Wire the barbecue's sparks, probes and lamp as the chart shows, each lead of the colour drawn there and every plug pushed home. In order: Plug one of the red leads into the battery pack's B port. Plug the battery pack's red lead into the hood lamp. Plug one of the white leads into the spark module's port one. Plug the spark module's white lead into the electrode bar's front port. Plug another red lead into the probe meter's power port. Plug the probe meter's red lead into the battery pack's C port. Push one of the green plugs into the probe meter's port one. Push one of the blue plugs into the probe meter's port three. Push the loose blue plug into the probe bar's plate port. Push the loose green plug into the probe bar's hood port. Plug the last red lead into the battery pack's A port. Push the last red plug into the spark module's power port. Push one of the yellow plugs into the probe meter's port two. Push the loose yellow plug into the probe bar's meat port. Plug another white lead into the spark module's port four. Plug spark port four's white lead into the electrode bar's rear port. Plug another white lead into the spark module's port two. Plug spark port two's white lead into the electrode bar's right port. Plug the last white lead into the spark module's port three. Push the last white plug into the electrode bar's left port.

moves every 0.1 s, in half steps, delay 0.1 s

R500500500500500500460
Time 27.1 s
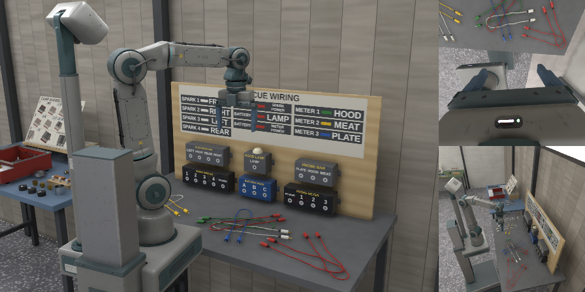C515 R514579612500600500592500460110e435523574

R503510506501502499460
R509524516504508499460
R517546533507514496462
R525570548511522495500
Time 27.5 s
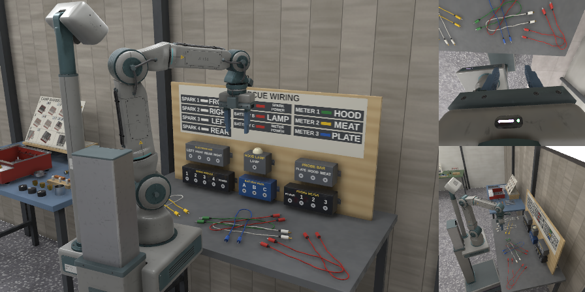C515 R515583614501600502590500456040e435523574

R532586560514526492500
R536596568516530491500
R536602570516532488500
R537604572516532488500
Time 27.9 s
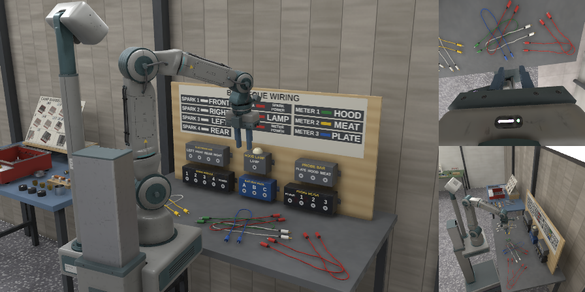C515 R523602628508599511580500440032e442522578

R537602572516532485500
R539602571516532485500
R537602572515532483500
R537604572512532483500
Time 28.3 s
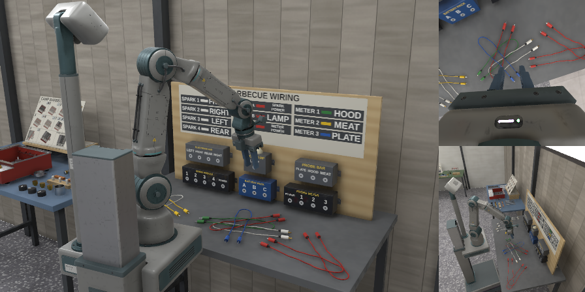C515 R531624643521596518563500423032e454523586

R537604572512532483500
R537604572512532483500
R536600570510530482500
R533598568509530483500
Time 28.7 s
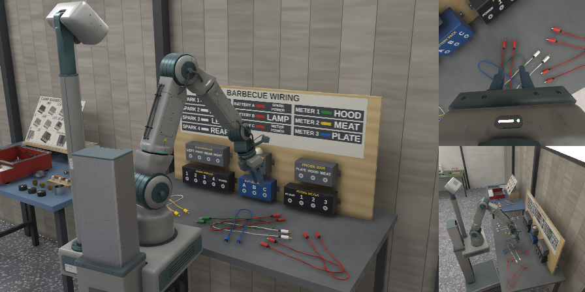C515 R539646658537591518544500410032e469529603

R532592560508526485500
R534586551505522485500
R531574536503516489500
R523556525502510493500
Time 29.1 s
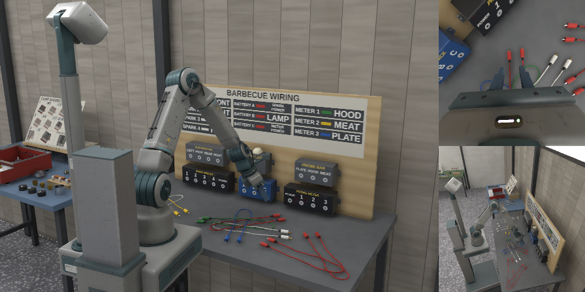C515 R546665670549586514527500404032e469543634

R518538510
R510524505
R507516502
R504508502
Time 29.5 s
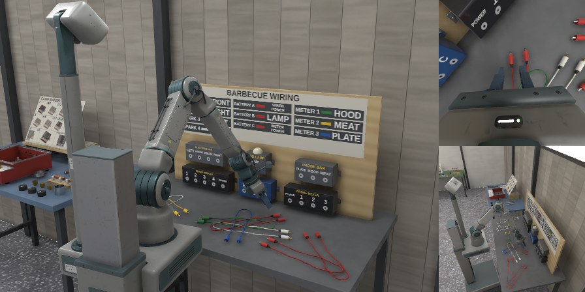C515 R549673672551585513525500403032e470552644

R503506500
R500502500
hold
hold
hold
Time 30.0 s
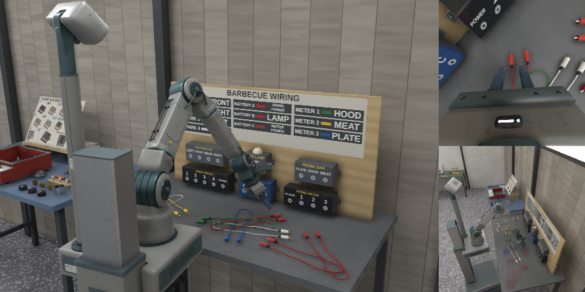C515 R549674672551585513525500403032e470553645

R511514503
R524528508
R531540509
R532544508
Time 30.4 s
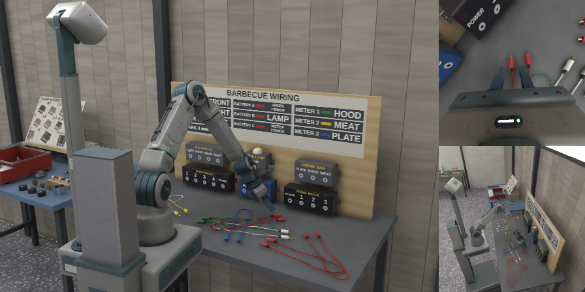C515 R552678674551585513525500403032e473556646

R524538505
R514528503
R506516503
R503508500
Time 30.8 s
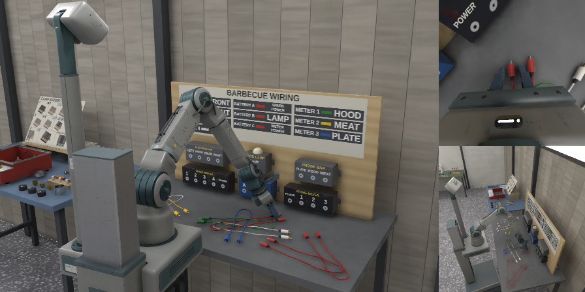C515 R557685675551585513525500403032e478563650

hold
R503502500
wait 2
R503502500501500499468
hold
